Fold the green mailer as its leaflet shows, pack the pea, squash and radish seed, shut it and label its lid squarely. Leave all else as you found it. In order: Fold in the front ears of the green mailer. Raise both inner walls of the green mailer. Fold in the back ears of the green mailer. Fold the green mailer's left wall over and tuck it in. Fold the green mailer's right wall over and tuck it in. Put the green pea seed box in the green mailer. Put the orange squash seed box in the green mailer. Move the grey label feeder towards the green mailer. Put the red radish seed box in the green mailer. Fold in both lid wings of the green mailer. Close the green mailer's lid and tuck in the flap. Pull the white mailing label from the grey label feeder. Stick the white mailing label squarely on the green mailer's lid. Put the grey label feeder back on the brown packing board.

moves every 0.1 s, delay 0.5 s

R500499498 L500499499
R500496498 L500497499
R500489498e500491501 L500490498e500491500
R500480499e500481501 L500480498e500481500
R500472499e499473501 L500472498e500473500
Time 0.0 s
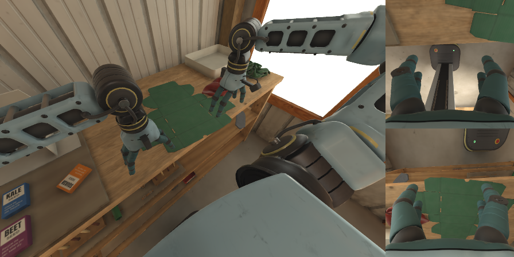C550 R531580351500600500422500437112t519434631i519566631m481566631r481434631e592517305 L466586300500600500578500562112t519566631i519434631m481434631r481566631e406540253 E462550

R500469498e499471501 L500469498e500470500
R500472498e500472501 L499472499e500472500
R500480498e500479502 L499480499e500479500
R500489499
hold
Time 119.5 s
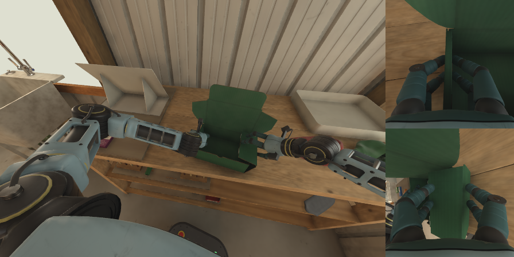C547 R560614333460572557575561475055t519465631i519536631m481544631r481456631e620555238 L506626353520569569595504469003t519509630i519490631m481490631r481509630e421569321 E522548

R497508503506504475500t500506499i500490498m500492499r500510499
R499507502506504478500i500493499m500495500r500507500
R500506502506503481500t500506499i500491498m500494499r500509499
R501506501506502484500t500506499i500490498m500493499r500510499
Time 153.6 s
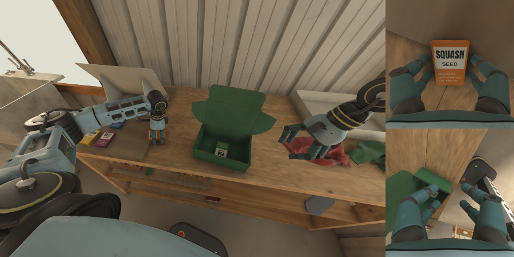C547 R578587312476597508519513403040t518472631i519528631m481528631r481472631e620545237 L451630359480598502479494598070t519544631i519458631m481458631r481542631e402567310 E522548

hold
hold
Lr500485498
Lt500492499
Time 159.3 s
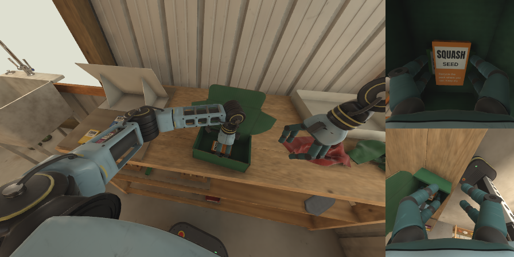C547 R578587312476597508519513403040t518472631i519528631m481528631r481472631e619545237 L533628337500600500528500596073t518544631i519455631m481455631r481546631e457573323 E522548

Lr500498500
Lm500500501r500499500
hold
L499497499t501499499
L498480498
L497460496t500507499i500494500m500492499r500507500
L491441492500503500500t500519500i500482500m500481499r500519500
L482434489500509500500t500519501i500480500m500479499r500521500
L464443488500521501500
L447456488500533501500t500506500e452476508
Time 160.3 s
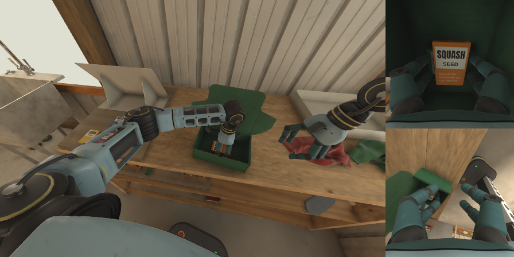C547 R578587312476597508519513403040t518472631i519528631m481528631r481472631e619545237 L532627337500600500528500596072t519543631i519455631m481456632r481544631e457573323 E522548

L433470489500543501500i500497500e436480504
L425478490500548501500e430482499
L421483490499551501500
L421485490499551501500
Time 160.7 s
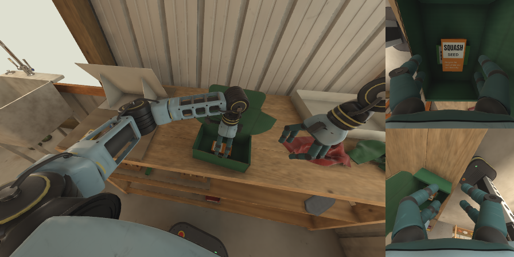C547 R578587312476597508519513403040t518472631i519528631m481528631r481472631e619545237 L528609334501600500535500594110t519563632i519437631m481436631r481564631e453566325 E522548

L425486490499550501500
L432488490499545501500
L447491492499535501500
L464494494499524501500
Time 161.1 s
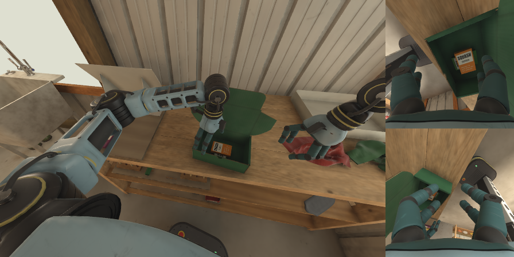C548 R578587312476597508519513403040t518472631i519528631m481528631r481472631e620545237 L508601331501600501573499568112t519566631i519434631m481434631r481566631e433561326 E522548

L480496497
L491498499500506501500
L496499499
hold
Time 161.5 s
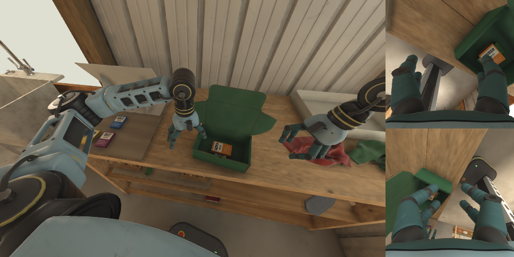C547 R578587312476597508519513403040t518472631i519528631m481528631r481472631e620545237 L486597328501600500597499523112t519566631i519434631m481434631r481566631e413558319 E522548

hold
hold
hold
hold
